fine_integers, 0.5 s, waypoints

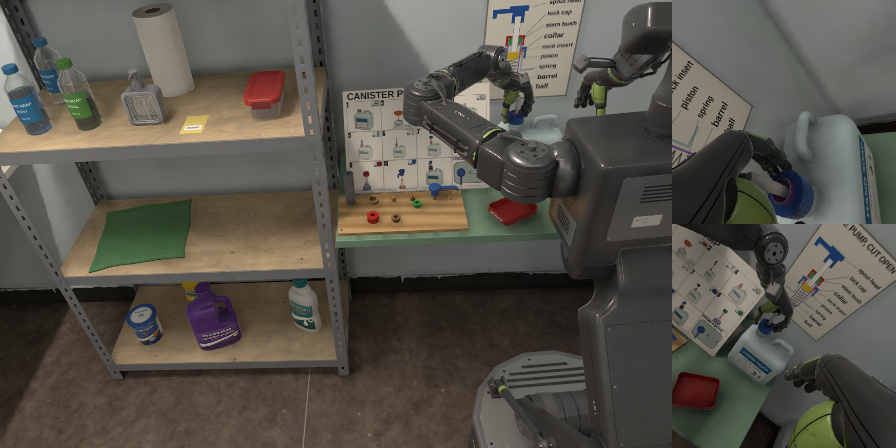R 280 3 1079, 0 0 -100, 100 0 0, 96, tips 15 -12 123, 21 106 124, 4 106 125, -13 107 122, -28 104 102. L 572 67 924, 1 1 -100, -49 87 0, 51, tips 15 -14 124, 24 -79 126, 6 -80 125, -10 -40 62, -22 -40 56. Base. Camera -793 560 1742, 76 3 -65, -4 -100 -9
28047,279,107880,-22180,-22190,-26,9600,1498,-1204,12307,2111,10565,12424,395,10633,12532,-1254,10669,12162,-2815,10437,10222,57151,6677,92411,-7988,30314,57,5083,1481,-1366,12428,2377,-7932,12551,580,-7966,12546,-982,-4016,6199,-2158,-3973,5575,0,0,0

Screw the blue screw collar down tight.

28058,270,107850,-22183,-22194,-22,9600,1492,-1200,12307,2112,10562,12425,393,10631,12533,-1256,10666,12164,-2815,10434,10224,57116,6494,92427,-18801,25126,-16,5028,1477,-1399,12428,2384,-7967,12550,580,-7902,12520,-979,-4012,6585,-2141,-3961,5809,-3,-3,0
